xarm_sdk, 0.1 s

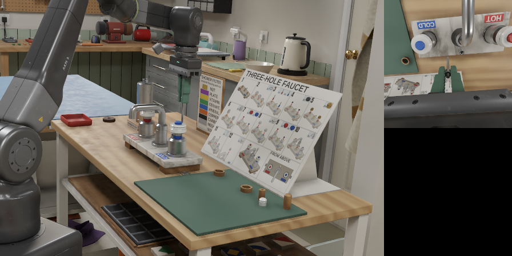R 652 -49 189, 0 0 -100, 46 89 -1, 10. Base. Camera -631 -896 495, 82 52 -25, 55 -84 6
arm.set_servo_cartesian([652.3, -48.7, 188.8, -179.7, 0.0, 152.8])
arm.set_gripper_position(80)
base.move(0.0, 0.0, 0.0)

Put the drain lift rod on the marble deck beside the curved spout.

arm.set_servo_cartesian([665.9, -16.5, 179.8, -180.0, -0.1, 152.8])
arm.set_gripper_position(0)
base.move(-0.1, -0.1, 0.0)
